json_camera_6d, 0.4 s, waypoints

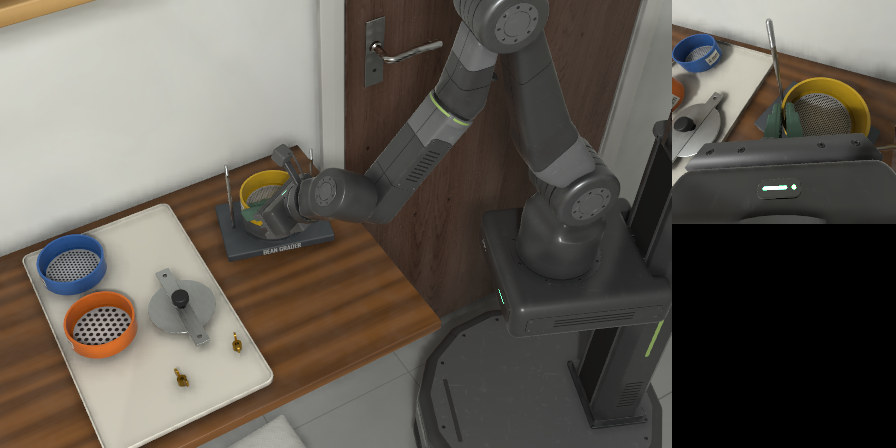R -142 -21 1486, -68 10 73, 53 -61 58, 6. Base. Camera 1140, -1 -69 -73
{"arm": {"position": [-0.142, -0.021, 1.486], "rotation": [-0.504, -0.782, -0.365, 0.532, -0.615, 0.582], "gripper": 0.006}, "base": [0.000, 0.000, 0.000]}

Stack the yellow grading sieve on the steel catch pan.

{"arm": {"position": [-0.142, -0.021, 1.485], "rotation": [-0.503, -0.782, -0.367, 0.532, -0.615, 0.581], "gripper": 0.024}, "base": [0.000, 0.000, 0.000]}
